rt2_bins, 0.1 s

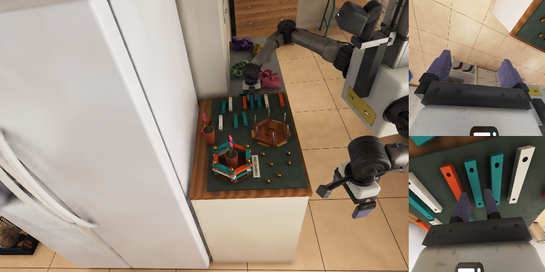R 471 -381 61, 0 0 -100, -98 20 0, 30. L 429 475 347, 0 0 -100, 0 -100 0, 94. Base. Camera 778 807 1036, 1 -70 -71, -98 15 -15

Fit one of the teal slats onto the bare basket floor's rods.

0 128 127 124 128 128 128 173 128 128 128 128 128 128 0 128 128 128
